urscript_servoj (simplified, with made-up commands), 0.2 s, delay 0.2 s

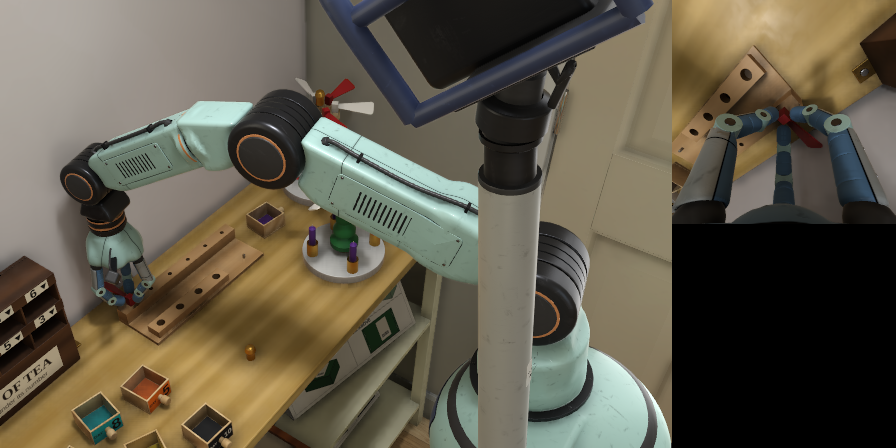R joints -11 58 56 -1 63 -4, 614 132 837, -7 0 -100, 96 27 -7, 16, tips 0 -16 146, 14 8 147, -14 8 147. Torso joints 271. Base. Camera -197 725 1815, 41 -63 -65, -83 -55 1
servoj([-0.1979, 1.0072, 0.9721, -0.0137, 1.0927, -0.0709])
rq_move(226)
set_thumb([0.000, -0.016, 0.146])
set_index([0.014, 0.008, 0.147])
set_middle([-0.014, 0.008, 0.147])
set_torso([0.271])
set_base([0.000, 0.000, 0.0000])

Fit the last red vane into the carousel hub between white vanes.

servoj([-0.1970, 1.0143, 0.9708, -0.0140, 1.0864, -0.0742])
rq_move(255)
set_thumb([0.000, -0.013, 0.146])
set_index([0.012, 0.007, 0.146])
set_middle([-0.011, 0.006, 0.146])
